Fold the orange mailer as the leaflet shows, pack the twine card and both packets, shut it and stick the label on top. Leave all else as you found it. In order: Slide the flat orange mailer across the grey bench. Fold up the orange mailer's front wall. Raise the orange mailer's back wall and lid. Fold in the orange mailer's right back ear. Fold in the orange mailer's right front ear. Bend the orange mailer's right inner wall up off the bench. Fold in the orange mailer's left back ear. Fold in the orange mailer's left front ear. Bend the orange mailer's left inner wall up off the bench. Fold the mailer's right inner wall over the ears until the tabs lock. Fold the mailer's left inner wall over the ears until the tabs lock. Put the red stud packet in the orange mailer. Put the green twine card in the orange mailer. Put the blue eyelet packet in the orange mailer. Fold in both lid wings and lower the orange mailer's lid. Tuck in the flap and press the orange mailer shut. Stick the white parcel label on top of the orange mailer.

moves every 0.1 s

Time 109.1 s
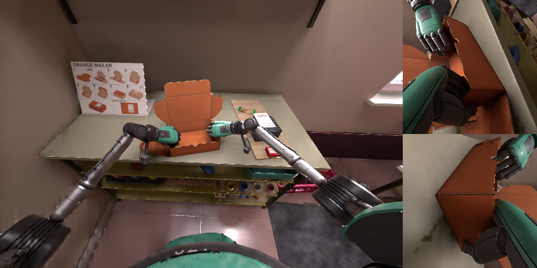C547 R520629376478572566403492476006t511536623i520557624m504557625r488558622l471558610e591585278 L468628353487591541403498474000t514459623i522447623m504445622r488432622l473430610e416590255 E493544

hold
hold
hold
Rt503507499
R501501500501499501500t502504499m500499500l501499500 Lt501491497i500502499m500504498
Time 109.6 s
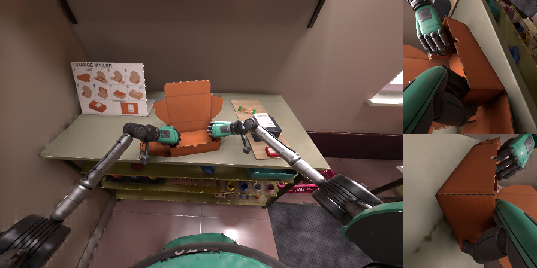C547 R520629376477572566403491476006t511536623i520557624m505557625r488558622l471558609e591585278 L468628353487591540403498474000t514459623i522447623m504445622r488432622l473430610e416590255 E493544

R503498502501497503500t500501500i500499500r500499500l500499500 L500499500t500499500i500501500m500501500
R504494503502496504500t500499500i500501500m500501500r500501500l500501500 L500497500t500501500i500499500m500499500r500499500l500499500
R504491503t500499500i500502500m500502500r500502500l500502500 L500495501t500501500i500498500m500498500r500498500l500498500
R502485501500499501500t500499500i500503500m500503500r500503500 L500494500t500501500i500498500m500497500r500497500l500497500
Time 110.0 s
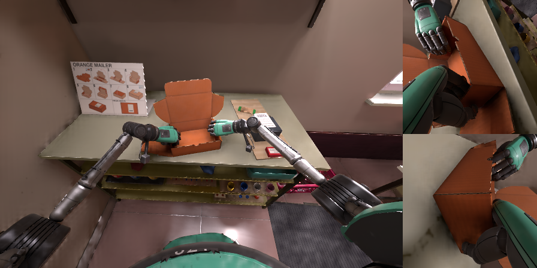C547 R521626376472570566405489472010t511533624i520558624m505558625r488559622l472560610e591585278 L468627353487591540403498474002t514462624i522445623m504444622r488431622l473429610e416590255 E493544

R500473501496500498500t500498499i500504500m500503500r500504500l500503500 L500493499t500502499i500497500m500497500r500497500l500497500
R499462501493501497500t501493500i500508501m500509500r500509500l500507500 L500490497t500511500i500491501m500491501r500493500l500493500
R499457502492502496500t502487500i500514501m500514500r500513500l500513500 L501485495t501517501i500484502m500484503r500488500l500489500
R500459502491502496500t503482501i500518501m500514500r500517500l500518500 L502478491t501521501i500479502m500480503r500484500l500487500
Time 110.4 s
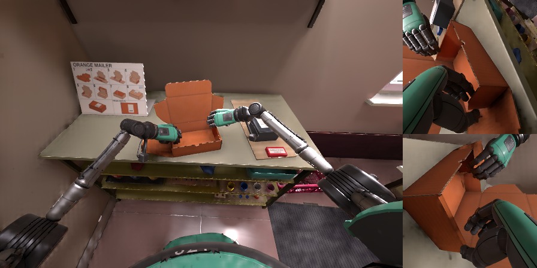C547 R521612376477577560404491475030t513524624i520570625m504570625r488570622l472570610e594580282 L468622352488591541403498474027t514474624i522433624m504431624r488421622l473419610e415589255 E493544

R500463502491502496500t502481500i500520500m500516500r500514500l498521500 L504470488i499485501m500486502r500490500l500492500
R498471501490502496500t502481500i500519500m500518500r500518500l500517499 L504464485r500497500
R490485498488504496500t501482500i500518500m500520500r500517500l502514497 L504460484r500502500l500500499
R483496496485506496500i500511500r500514500l502510496 L500464485499498499500r500504500l500503499
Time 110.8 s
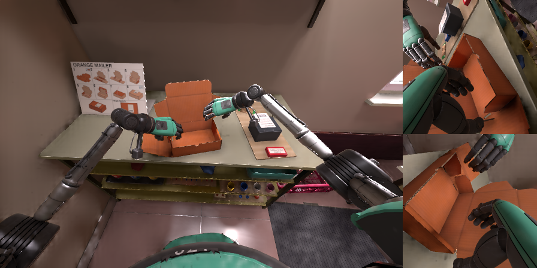C547 R519603376484586548402493481076t515501624i521594626m504592625r488592622l472592608e592573289 L470607346488590541403498474049t515485624i521421625m504421625r488416622l473414609e412587255 E493544

R480501495484508496500 L489476491497494495500r500504500l499501499
R480502496484508496500 L480486497495490491500r500504500l500504500
R480503495484507497500 L475491500494488489500
R480502495484507497500 L475491500494488489500
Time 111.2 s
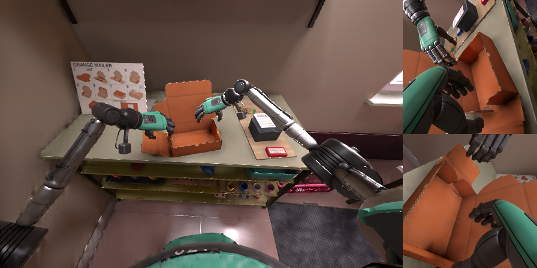C547 R511604373493596528400495493084t515497624i521596625m504596625r488596622l473594607e585571295 L463601344494594533408508461049t515485624i521421625m504421625r488420622l473418609e408586252 E493544

R481502496484507496500e479489515 L475491500494488489500
R481503496484507496500 L474491499494487489500
R482509496484508496500 L472492499494487489500
R484520496486507497500 L468497499494490489500
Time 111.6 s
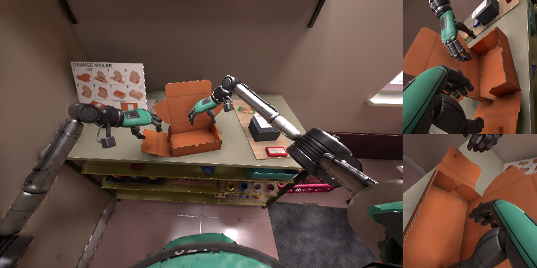C547 R504607371501600506400501504084t515497624i521596625m504596625r488596622l473594607e575567300 L452597344504597525419518444049t515485624i521421625m504421625r488420622l473418609e405586247 E493544

R490534497491504498500 L462506500496494490500
R495546498 L457515500498498492500e494501485
R499551499 L455521500499501494500e496501487
R500546500 L455522500500503495500
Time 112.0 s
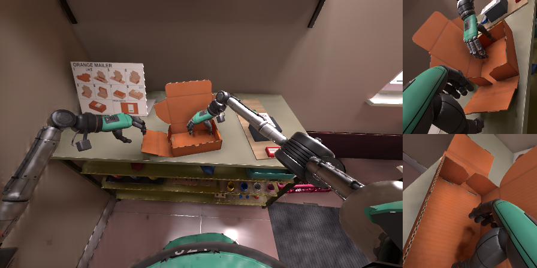C547 R502625370502600500400502506084t515497624i521596625m504596625r488596622l473594607e568570300 L435604343515596523423525442049t515485624i521421625m504421625r488420622l473418609e402586241 E493544

R501533500 L455523500500503495500
R501521500 L461525499500503496500
R502515500 L475530499
R504517499m499502501 L489529500
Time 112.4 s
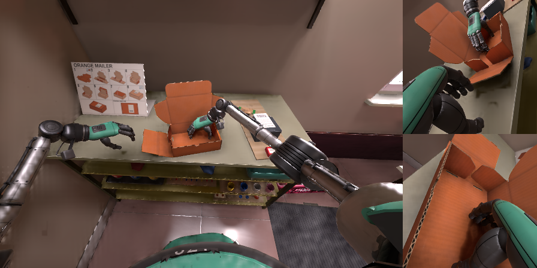C547 R502631371499600502400499506083t515497624i521596625m505595624r488596622l473594607e565573300 L421615343520595522422529445049t515485624i521421625m504421625r488420622l473418609e402586241 E493544

R504517499 L497519501
Ri501500500m498503502
hold
Rm498504502
R504517499
